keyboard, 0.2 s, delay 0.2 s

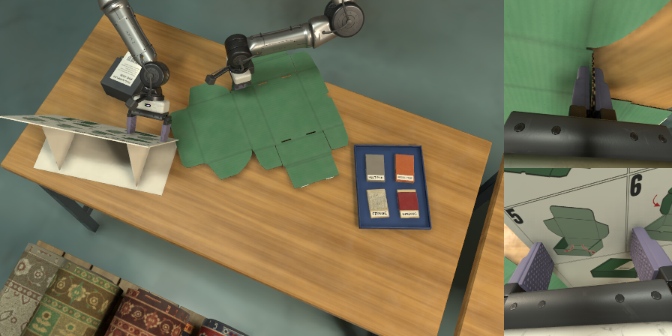R -326 1331 681, -19 62 -76, -96 3 26, 94. L -60 1417 902, -2 100 -4, -33 3 94, 3. Base. Camera 1449, -1 92 39, 100 1 0

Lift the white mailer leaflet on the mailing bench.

L> a14 f1 w11 q4 x3
